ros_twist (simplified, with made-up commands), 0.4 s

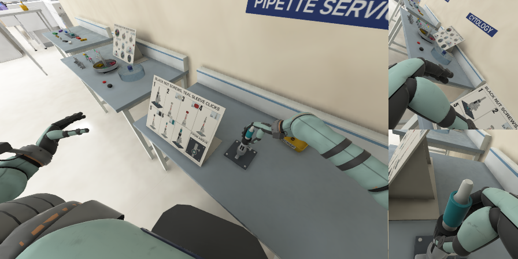R 490 -59 159, -29 37 -88, 79 61 -1, 28, tips 13 19 104, 18 60 105, 3 60 105. L 248 464 329, 86 -50 -9, -49 -87 9, 81, tips 13 10 103, 18 -89 104, 3 -89 105. Base. Camera 110 29 623, 59 24 -77, 34 -94 -3

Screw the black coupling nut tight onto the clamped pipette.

right_twist: {linear: {x: -0.002, y: 0.005, z: -0.002}, angular: {x: 0.02, y: -0.01, z: -2.17}}
right_gripper: {position: 0.014}
right_thumb: {thumb_x: 0.000, thumb_y: 0.000, thumb_z: 0.000}
right_index: {index_x: 0.000, index_y: 0.000, index_z: 0.000}
right_middle: {middle_x: 0.000, middle_y: 0.000, middle_z: 0.000}
left_twist: {linear: {x: 0.001, y: 0.000, z: 0.000}, angular: {x: 0.00, y: 0.00, z: 0.00}}
left_gripper: {position: 0.081}
left_thumb: {thumb_x: 0.000, thumb_y: 0.000, thumb_z: 0.000}
left_index: {index_x: 0.000, index_y: 0.000, index_z: 0.000}
left_middle: {middle_x: 0.000, middle_y: 0.000, middle_z: 0.000}
cmd_vel: {linear: {x: 0.000, y: 0.000}, angular: {z: 0.000}}
